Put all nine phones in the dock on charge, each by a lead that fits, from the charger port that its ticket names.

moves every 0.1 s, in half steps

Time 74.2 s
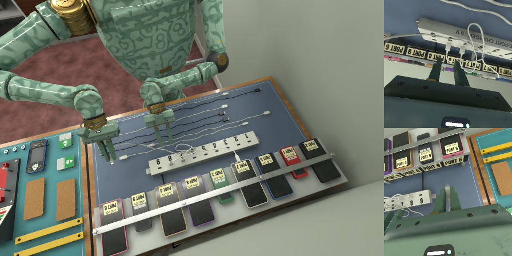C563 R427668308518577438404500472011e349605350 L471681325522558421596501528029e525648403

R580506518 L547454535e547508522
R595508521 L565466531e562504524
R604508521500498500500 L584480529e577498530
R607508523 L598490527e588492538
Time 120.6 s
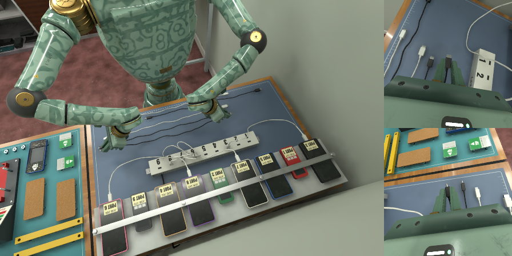C563 R406692328435571473462500593011e381616333 L537692366561577518538491408015e555623400

R535468497500476500500 L507474495473478513500
R535468497500476500500 L507478495473478513500e537494530
R537470498500476500500 L507478495475478514500
R537470498500476500500 L507476495474478516500
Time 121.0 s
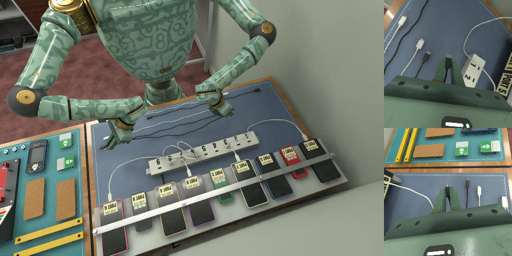C563 R414686327441571462446500584011e385612331 L539686365550586511555479419015e563620406

R538472496500476500500 L508476493472480515500
R538474496500476500500 L508476493473480513500
R538476496499474502500 L506478492473478513500
R540478496500474500500 L507480490473478513500
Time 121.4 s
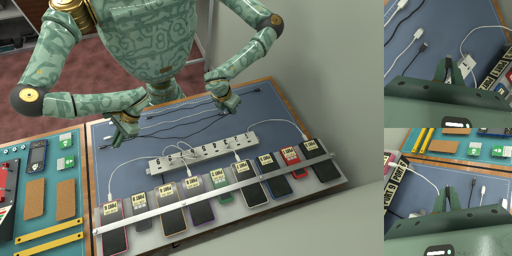C563 R423680327449571451431500572011e390610329 L540681363539592499569470434015e570619413

R542482496500476500500 L510482489475478514500
R542484496498476499500 L513484488474478516500
R543486495500474500500e522494496 L513490487472480515500
R543488495500474500500e522492496 L513494487473480513500
